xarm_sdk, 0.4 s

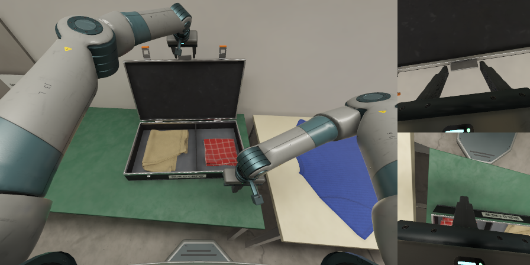R 372 -150 182, 9 0 -100, -2 100 0, 0. L 965 72 477, 67 1 -74, -2 100 0, 83. Base. Head 0 49. Camera 136 -1 809, 66 0 -75, 0 -100 0
right.set_servo_cartesian([371.7, -149.8, 181.6, 179.8, 5.0, -178.9])
right.set_gripper_position(0)
left.set_servo_cartesian([964.6, 71.8, 476.8, 179.7, 42.2, -179.2])
left.set_gripper_position(550)
base.move(0.0, 0.0, 0.0)
head.move(0.0, 48.7)

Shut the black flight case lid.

right.set_servo_cartesian([371.8, -149.7, 181.5, 179.9, 5.0, -178.9])
left.set_servo_cartesian([964.6, 73.8, 476.2, 179.7, 42.1, -179.2])
left.set_gripper_position(457)
base.move(0.0, -0.2, 0.0)
